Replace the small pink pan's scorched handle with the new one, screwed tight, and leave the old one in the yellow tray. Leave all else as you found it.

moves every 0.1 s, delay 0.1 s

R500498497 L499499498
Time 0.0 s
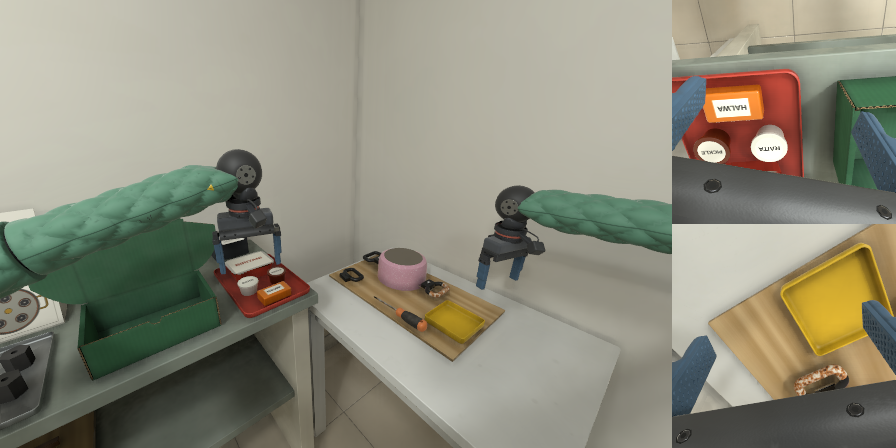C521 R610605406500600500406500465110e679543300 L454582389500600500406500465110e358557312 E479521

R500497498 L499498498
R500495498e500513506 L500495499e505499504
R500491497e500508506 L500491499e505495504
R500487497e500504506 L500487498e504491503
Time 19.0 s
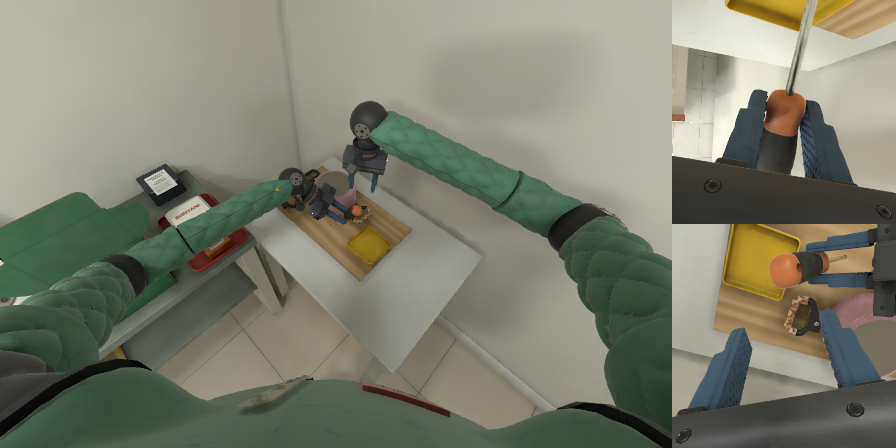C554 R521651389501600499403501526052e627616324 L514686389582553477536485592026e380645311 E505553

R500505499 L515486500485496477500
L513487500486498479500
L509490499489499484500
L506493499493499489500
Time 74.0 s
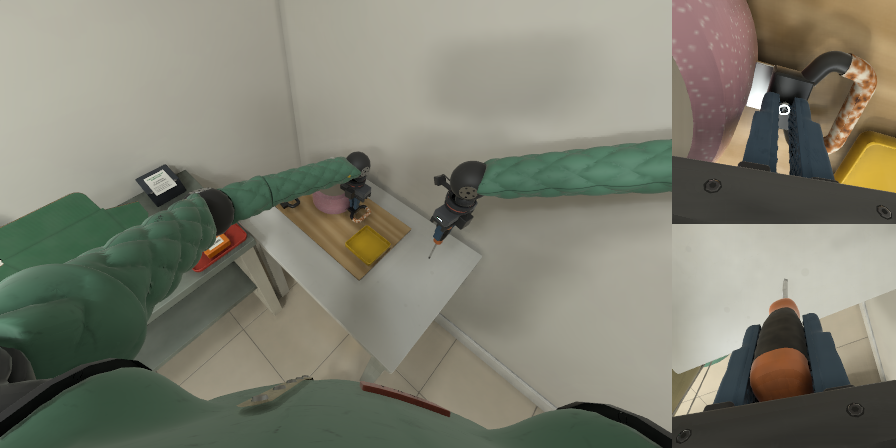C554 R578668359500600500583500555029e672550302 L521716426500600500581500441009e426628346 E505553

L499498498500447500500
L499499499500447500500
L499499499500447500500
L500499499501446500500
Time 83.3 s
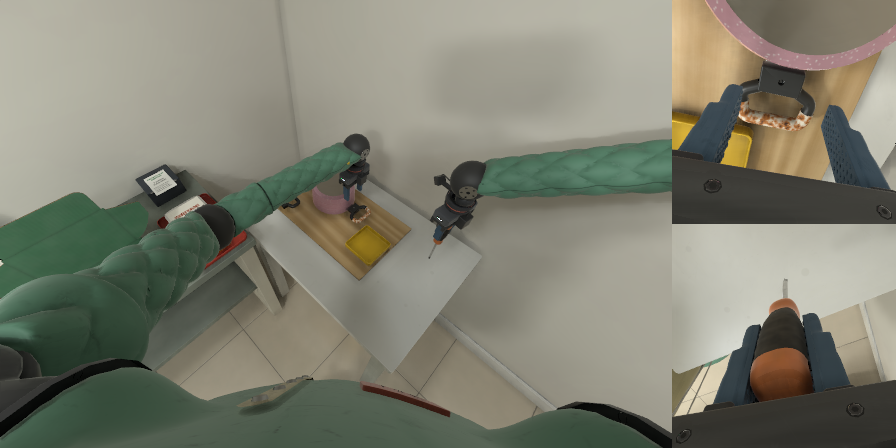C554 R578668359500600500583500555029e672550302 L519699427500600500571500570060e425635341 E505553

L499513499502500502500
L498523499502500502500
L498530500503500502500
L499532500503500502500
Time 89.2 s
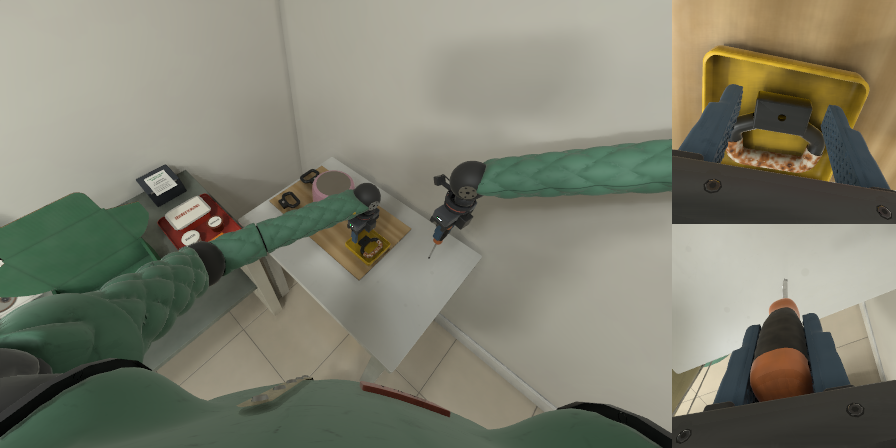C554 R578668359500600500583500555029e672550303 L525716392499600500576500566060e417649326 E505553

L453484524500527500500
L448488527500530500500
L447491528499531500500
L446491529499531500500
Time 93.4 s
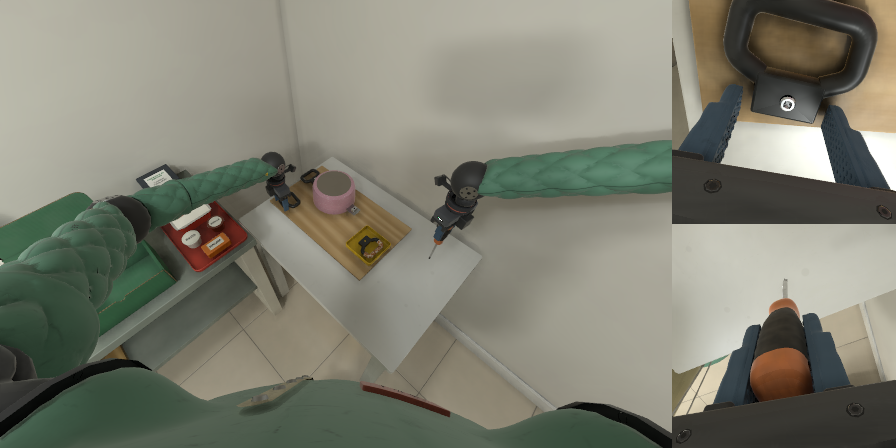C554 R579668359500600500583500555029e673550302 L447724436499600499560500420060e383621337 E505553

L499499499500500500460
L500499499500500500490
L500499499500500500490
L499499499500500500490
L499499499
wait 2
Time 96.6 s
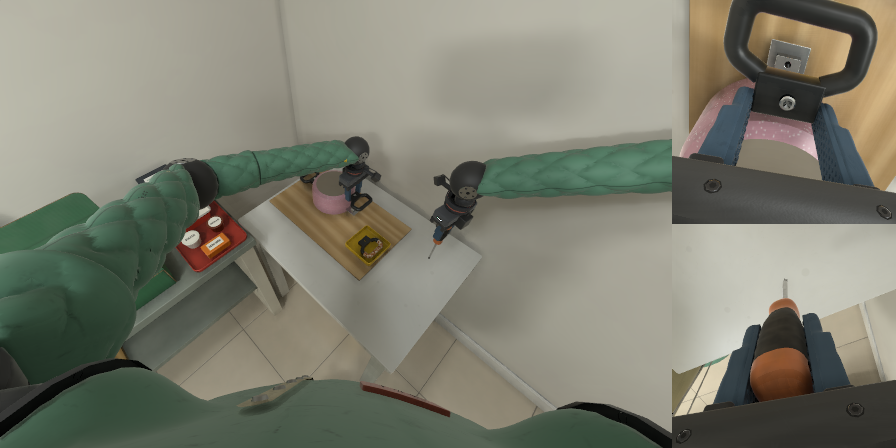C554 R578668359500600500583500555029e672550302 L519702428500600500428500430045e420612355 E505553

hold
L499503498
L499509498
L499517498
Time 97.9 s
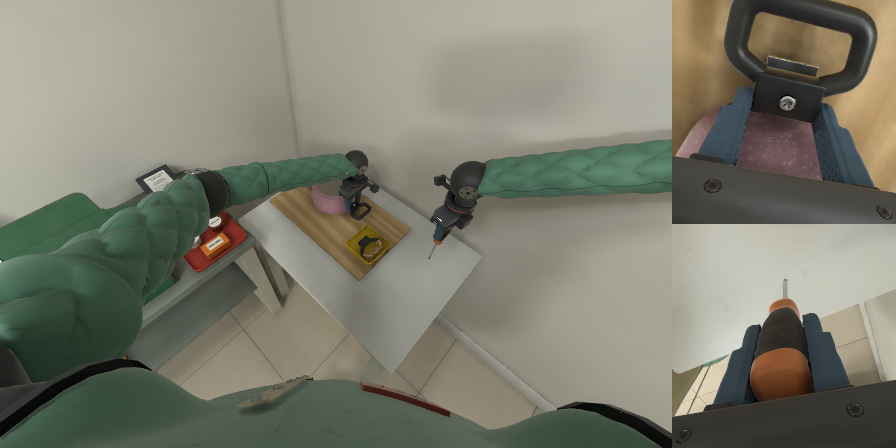C554 R578668359500600500583500555029e672550302 L519715427500600500429500430045e424617353 E505553

L499499499
L499500499
L499502499
L499503499
L499503498
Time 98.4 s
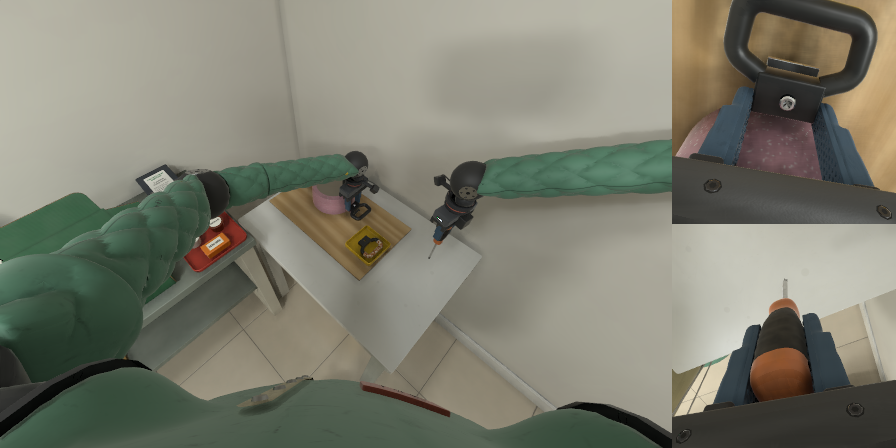C554 R578668359500600500583500555029e672550302 L519717427500600500429500430045e425618353 E505553

L499504499
L499504499
L499503499
L499501499
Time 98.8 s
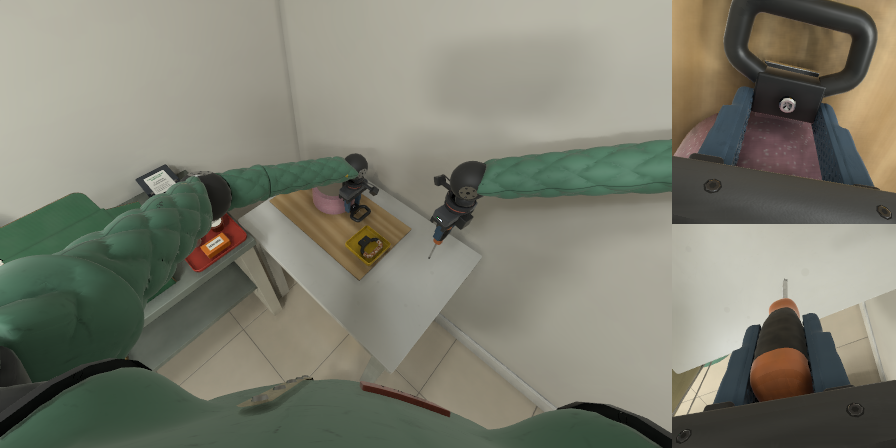C554 R578668359500600500583500555029e672550302 L519719427500600500429500430045e426619352 E505553

L499500499
hold
L499498499
hold
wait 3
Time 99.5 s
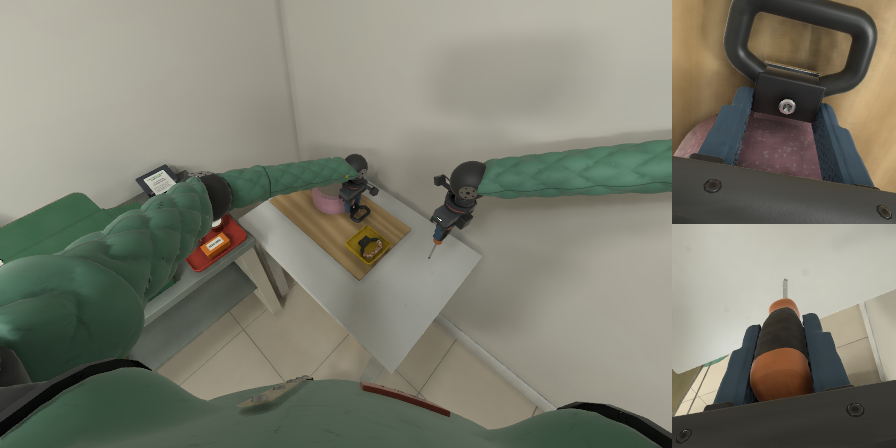C554 R578668359500600500583500555029e672550302 L519719427500600500429500430045e426619352 E505553

hold
L500498499500500500514
L500498499500500500512
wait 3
L499496499
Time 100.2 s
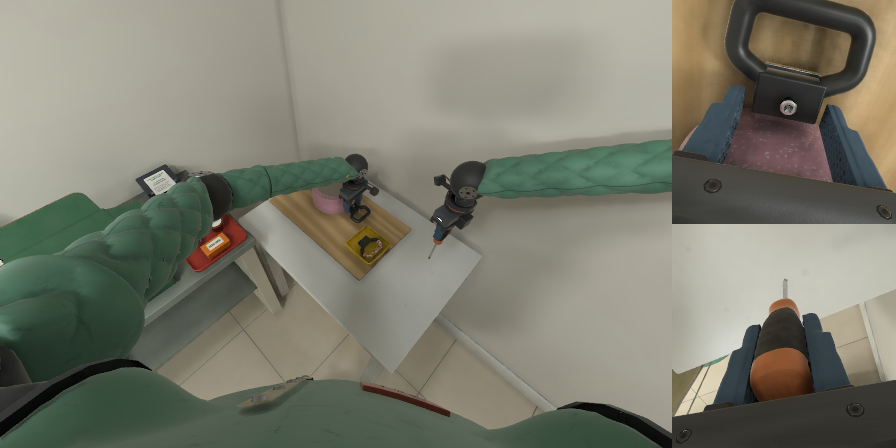C554 R578668359500600500583500555029e672550302 L519719427500600500429500430057e426619352 E505553

L499492499
L499481499
L499469499500500500460
L499459500500498500460
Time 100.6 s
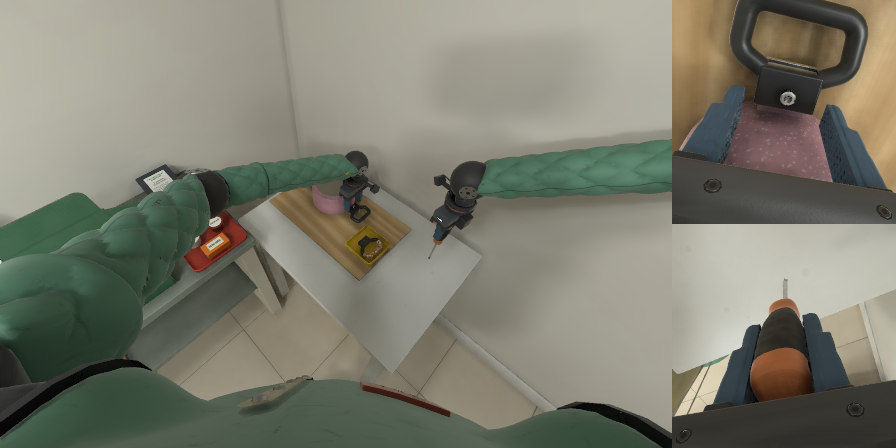C554 R578668359500600500583500555029e672550302 L519714427500600500429500430057e424617353 E505553

L498455500499494500460
L496460502498485499466
R499498499 L493473504497473498500
R495498503 L491486506495463497500
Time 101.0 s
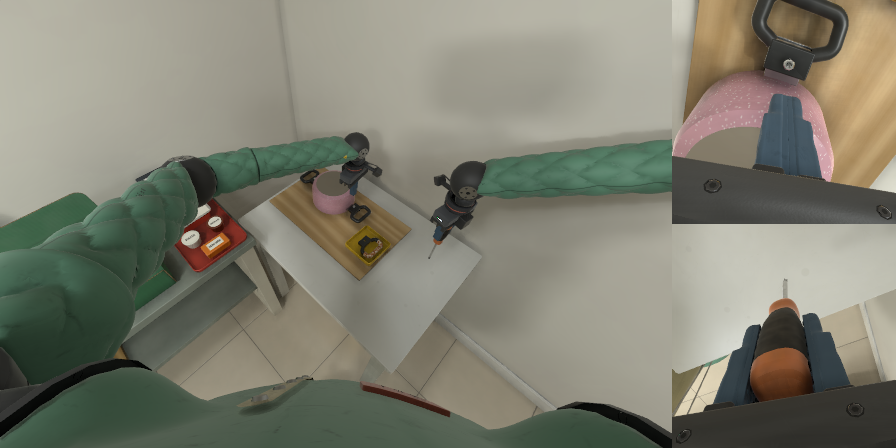C554 R578668359500600500583500555029e672550302 L519697428501600499441500419000e419610356 E505553

R490498510 L491494507494456497500
R480499521500501500500 L490498508493453498500
R470499532500502500500 L490499508492453499500
R463499539500502500500 L490498508491453500500
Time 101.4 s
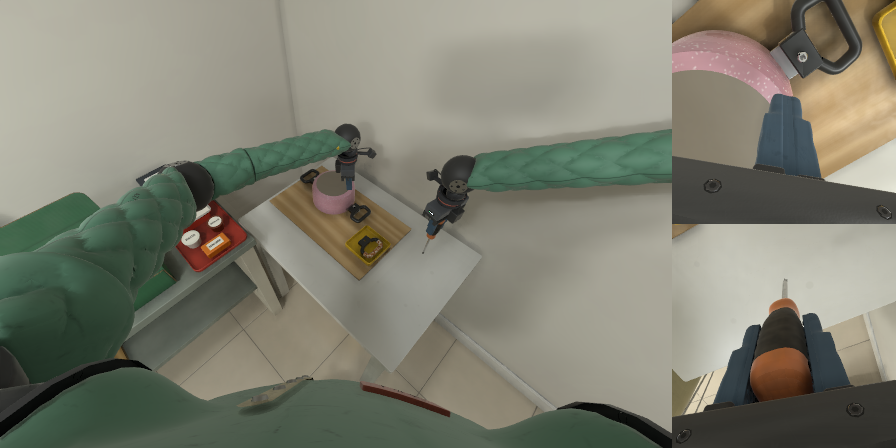C554 R572668366500600500584501554029e668550307 L515695432508599492502492400000e417613355 E505553

R460499542501502500500e458505544 L490498507491454500500e512511496
R459499543501503500500 L490497507490454501500e514511497
R460498542501503500500 L490497507489454502500
R460498543501502500500 L491496507489454503500
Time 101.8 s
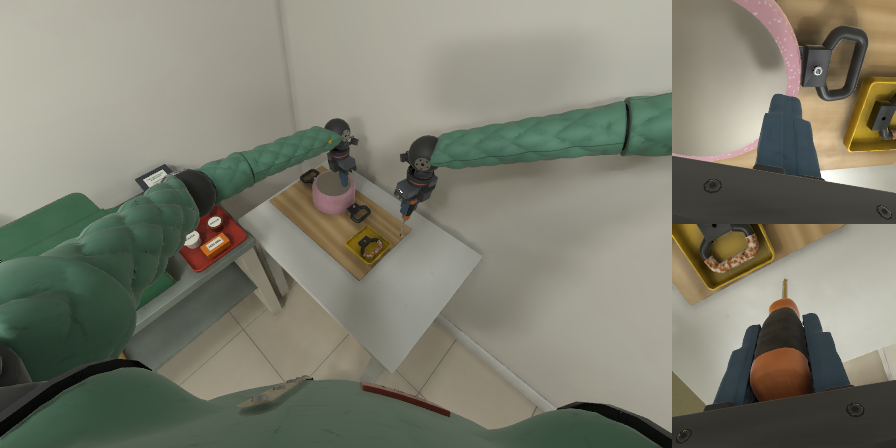C554 R558668382500600499586501551029e653551324 L512695435514598485559480422000e418617352 E505553

R459498544501502500500 L491497507488454504500
R459499544500503500500e449512534 L490497508486454505500
R460500543e447513532 L490498508485456506500
R459499544501502500500e447515529 L490497508485455507500
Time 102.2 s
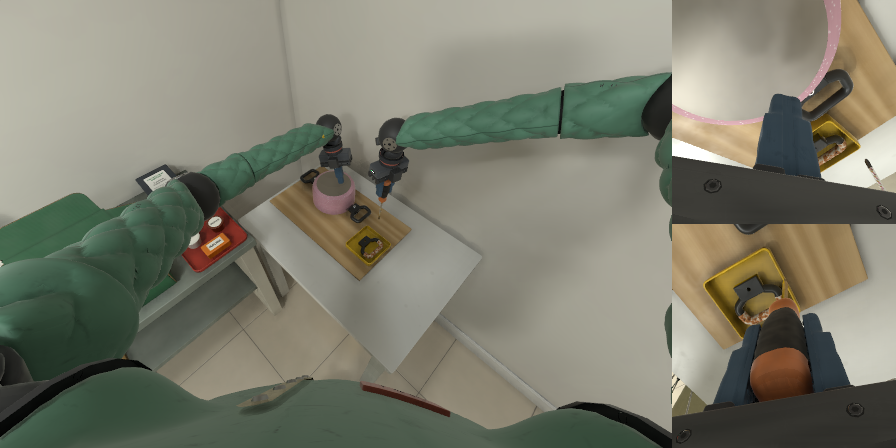C554 R541669401500600499588501548029e635555338 L508695439521596479595475481000e420619351 E505554

R459500543501502500500e446518526 L490497507485456507500
R465501537501502500500e451518521 L491498507485459507500
R473505528501502500500e458519516 L493502506486464507500
R484510517 L495509503490474505500
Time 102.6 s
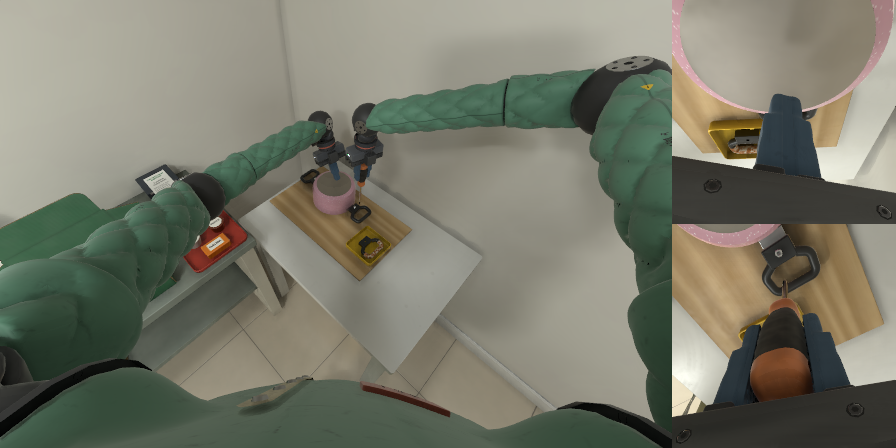C554 R524670421500600499589501545029e616559348 L505695443528592472584491553000e423619350 E505553

R494513507 L497514501494485503500
R500512501 L499516499497493502500
R502509499 L501514498
R501503499 L500509498
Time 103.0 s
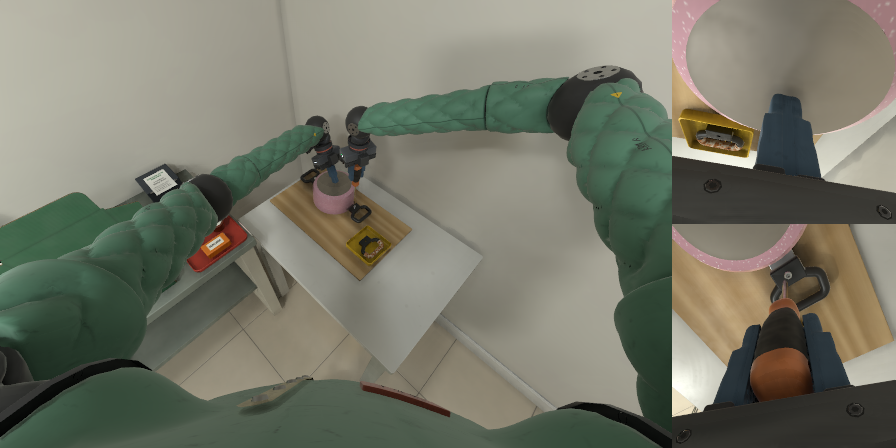C554 R521675425500600500589501545029e609564350 L503701444530590469571500570000e427620350 E505553

L500504499
R500499499 L499505499
hold
hold
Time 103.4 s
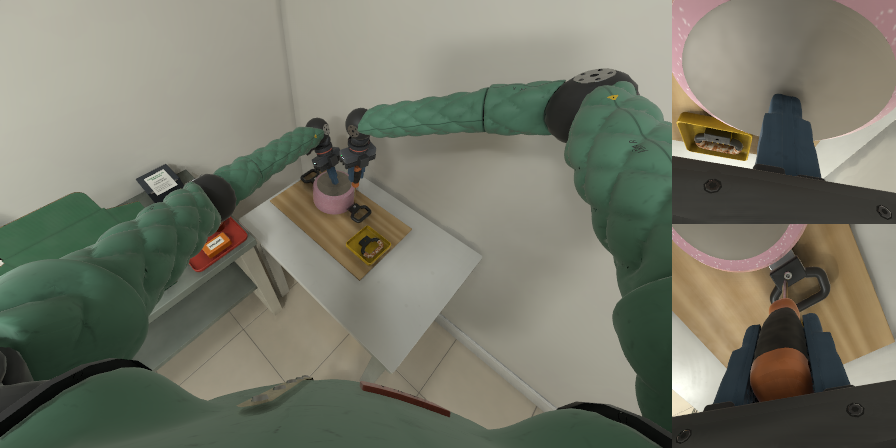C554 R521676425500600500589500545029e608565352 L503702445530591470572500570000e429620352 E505553

hold
hold
hold
R501502500
R502505500 L500505498
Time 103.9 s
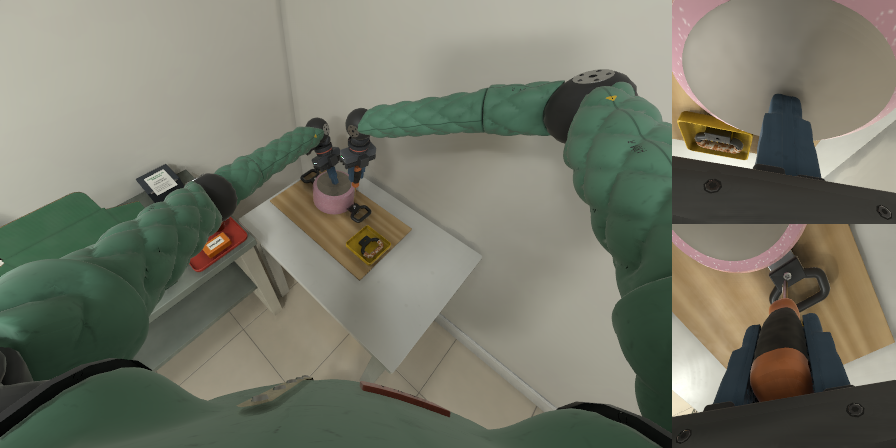C554 R521677426500600500589501545029e608565352 L503702445530590469572500570000e430620352 E505553

R501505500
R500503500
R500504499
R500505499501504500500
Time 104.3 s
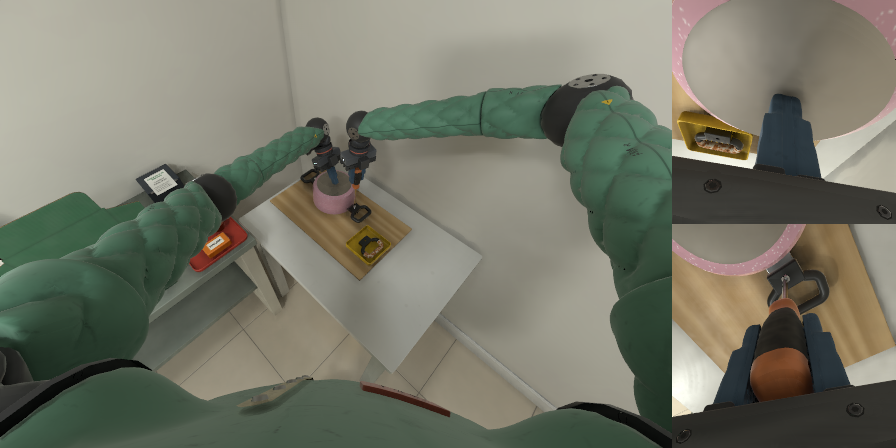C554 R521679426500600500589501545029e608567351 L503702445530590469572500570000e430620352 E505553

R500503500501522500500e491506502
R500501500500541500500
R500501500500551500500e493507501
R501501500501554500500
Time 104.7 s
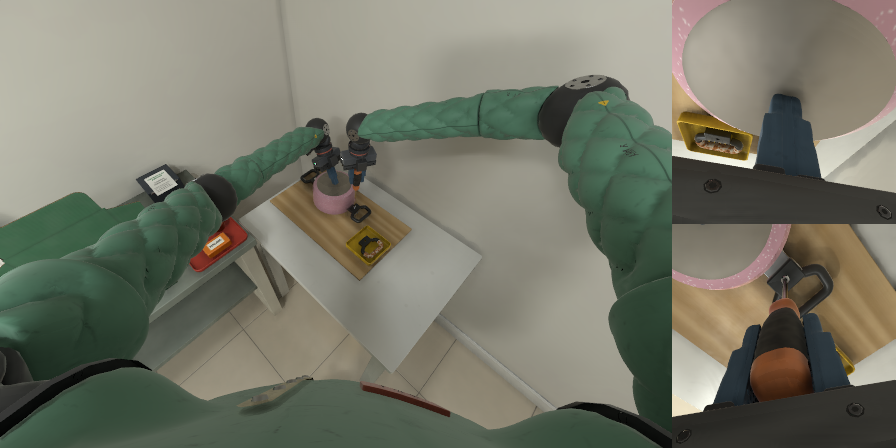C554 R521681426500600500599500515029e607568352 L503702445530590469571500570000e430620352 E505553

R501501500500553500500e492507502
R501501500500552500500
R500500500501554500500e491506503
R501500500501552500500
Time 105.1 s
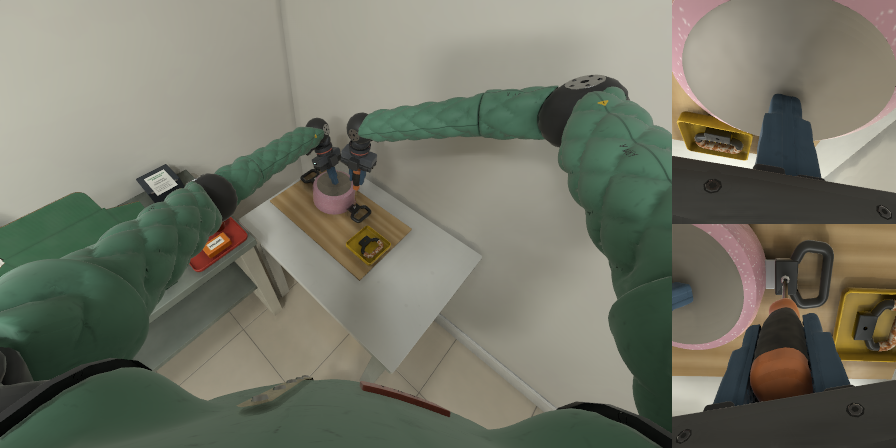C554 R522681427500600499580500440029e607568352 L503702445530590469571500570000e430620352 E505553

R501500500501554500500e493507502
R501500499501553500500
R500500499501552500500e494506501
R501500499501553500500
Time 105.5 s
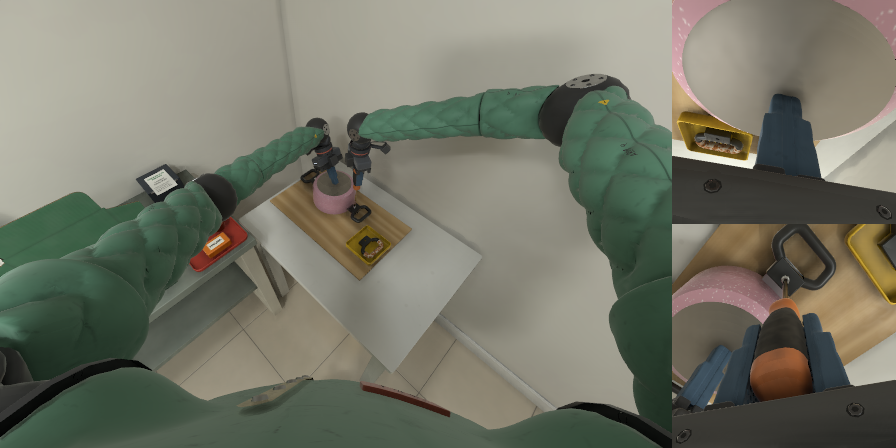C554 R522681427500600499515499401029e607567352 L503702445530590469571500570000e430620352 E505553

R500501499501552500500e494506501
R501501499501553500500
R500501499501553500500e493505502
R500501499501554500500
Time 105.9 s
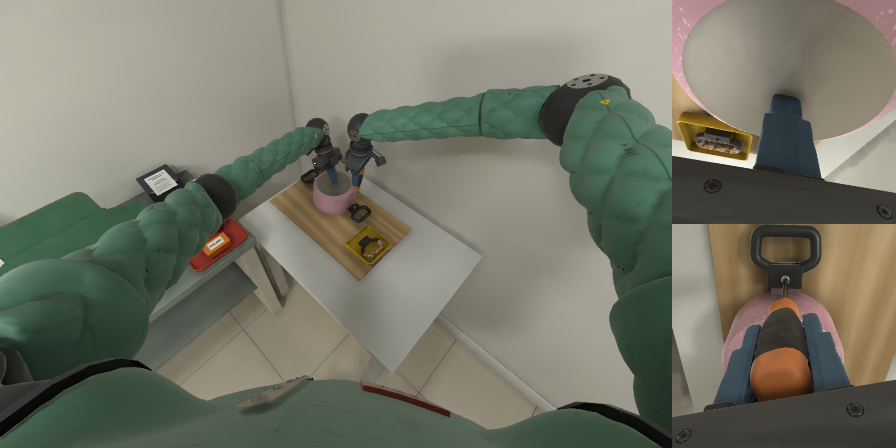C554 R522681426500600499441499419029e607567352 L503702445530590469571500570000e430620352 E505553

R500501499501554500500e493506502
R500501499501553500500
R500501499501553500500e494506501
R500501499501554499500
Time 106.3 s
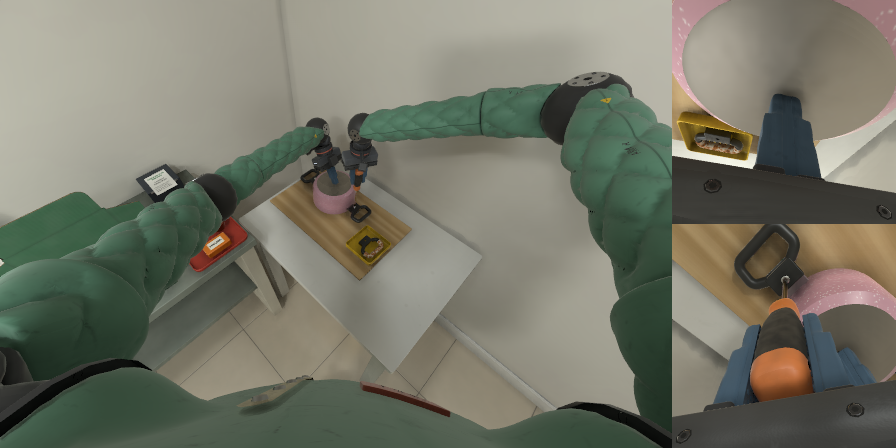C554 R522681426499600499403499475029e608566352 L503702445530590469571500570000e430620352 E505553

R500501499501552499500e492506502
R500501499501552499500
R500501499501552500500e493506502
R500501499501554500500
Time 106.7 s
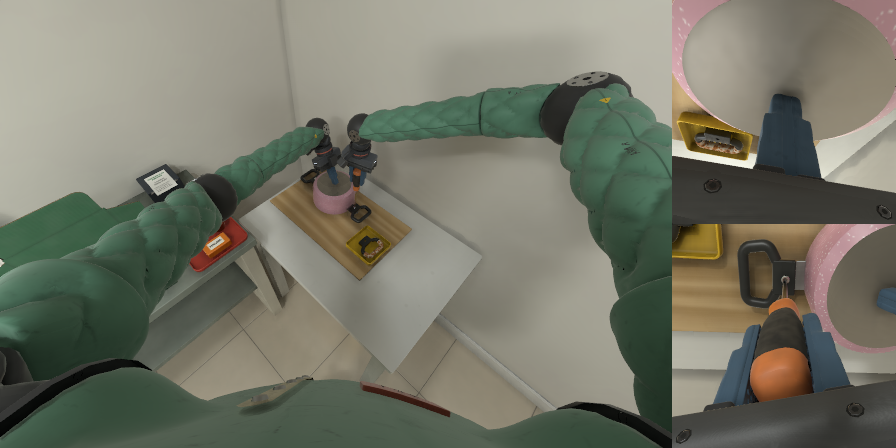C554 R522681426500600499419500559029e607566352 L503702445530590469571500570000e430620352 E505553

R500501499501553499500e492506502
R499500499501549499500
R500497499501531499500e491503503
R501494499501507500500
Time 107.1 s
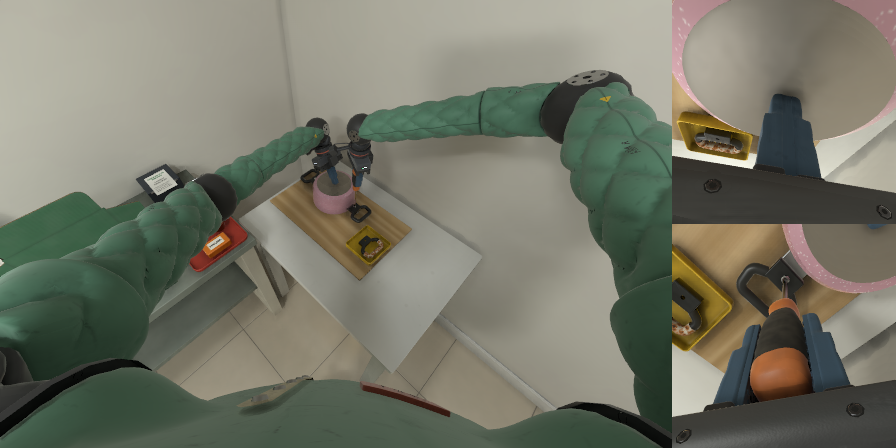C554 R522681426500600500484500599029e607566352 L503702445530590469571500570000e430620352 E505553

R501494499500479500500
R500496499500456499500e492506502
R501498499500446499500e492506502
R501498499500445500500
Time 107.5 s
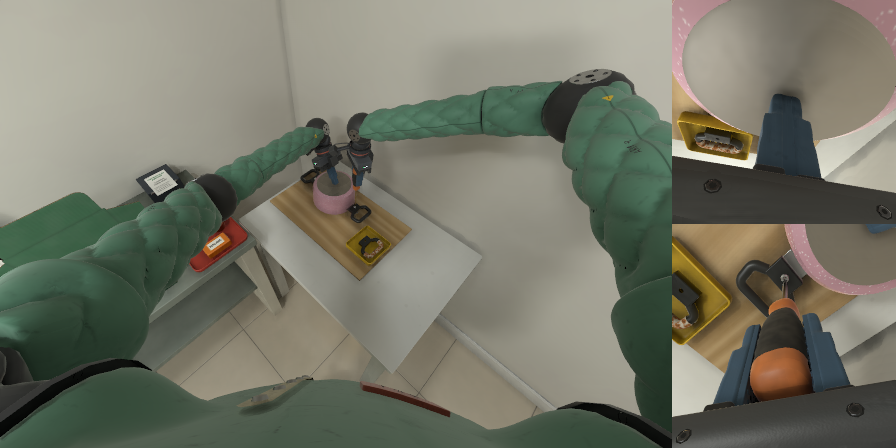C554 R522680425500600500471500596029e607565352 L503702445530590469572500570000e430620352 E505553

R501498499500446500500e495509501
R501499499500447500500
R501499500500446500500e494508501
R501499500500447500500
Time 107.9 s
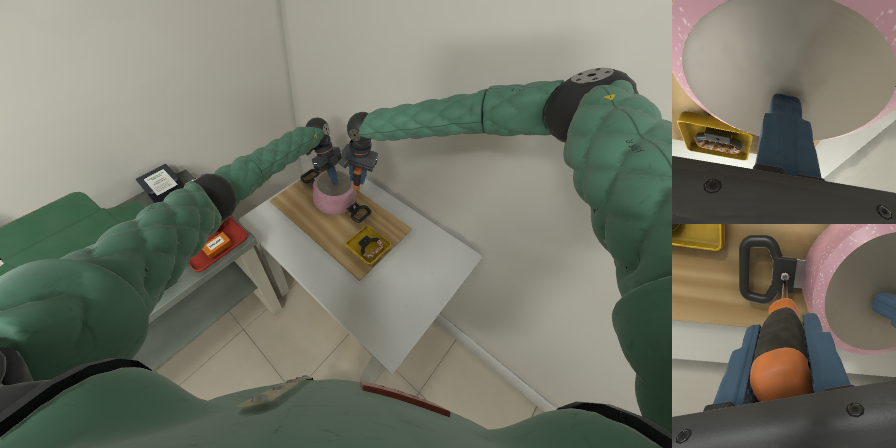C554 R522679425500600500406500534029e608565352 L503702445530590469571500570000e429620352 E505554

R501498500500446500500e492507502
R501499500500447500500
R500498500500446500500e492507502
R500499499500448500500
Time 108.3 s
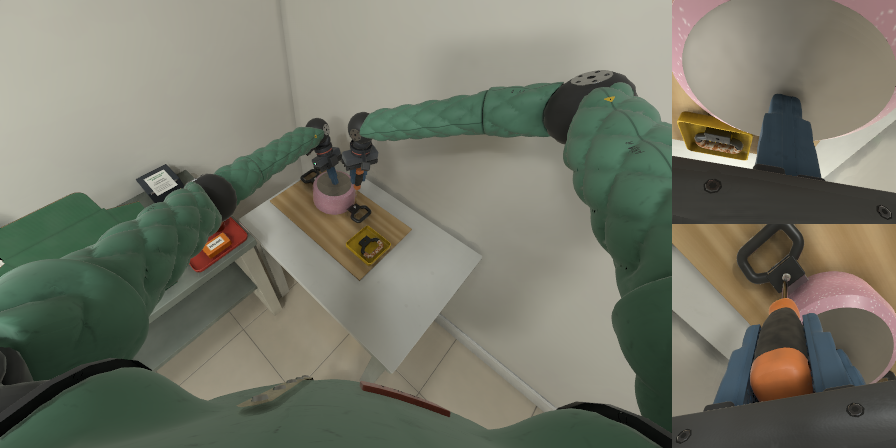C554 R523680426500600500410500456029e608566351 L503702445530590469571500570000e430620352 E505553

R499498501500447500500e491507502
R499499500500447500500
R499498500501447500500e492508502
R500499500501445500500
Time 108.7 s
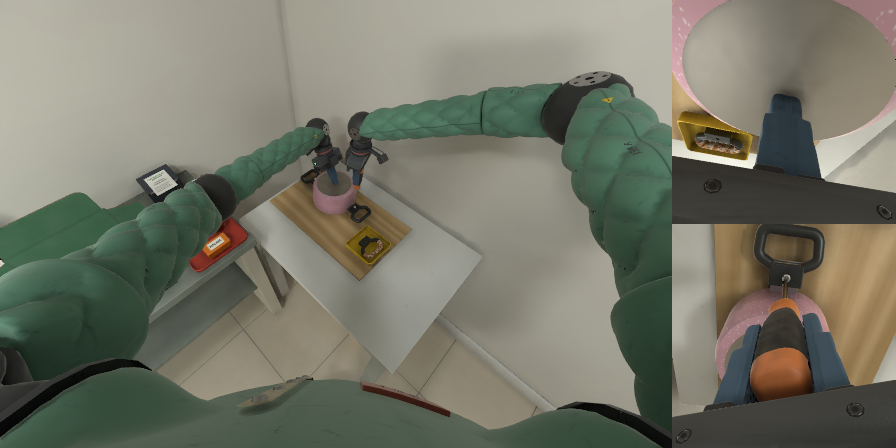C554 R522680426500600499468499405029e608566351 L503702445530590469571500570000e430620352 E505553

R499498500500445500500e493507501
R499499499500443500500
R498498500501444500500e492506502
R499498499500444500500
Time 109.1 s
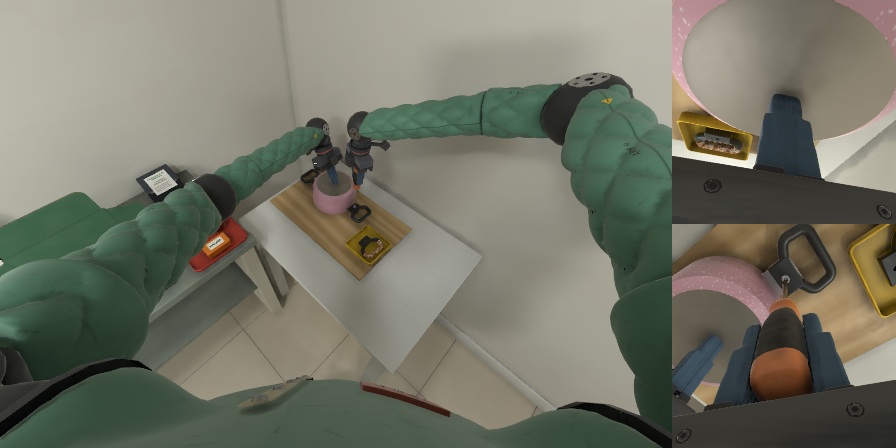C554 R522679426500600500548500412029e608567351 L503702445530590469571500570000e429620352 E505553

R499498499500444500500e493507501
R499499498500445500500
R499498498501444500500e491506503
R499499498500444500500
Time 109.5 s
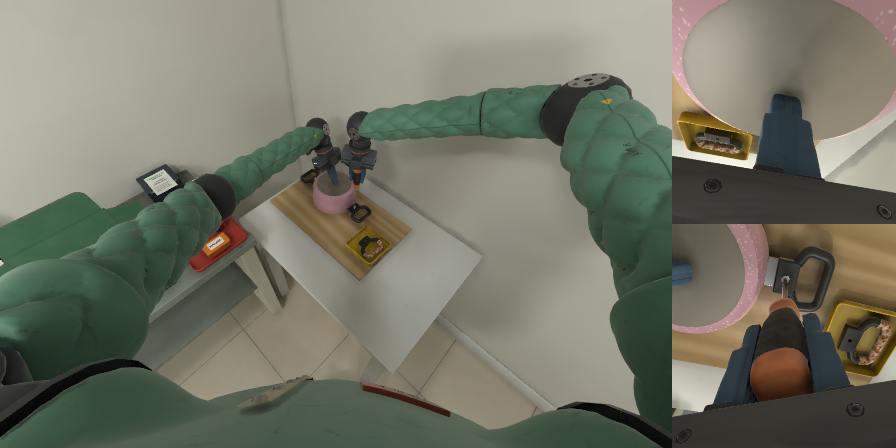C554 R522679426500600500597500477029e608567351 L503702445530590469571500570000e429620352 E505553

R499498499500455500500
R500499498500478500500e494507501
hold
hold
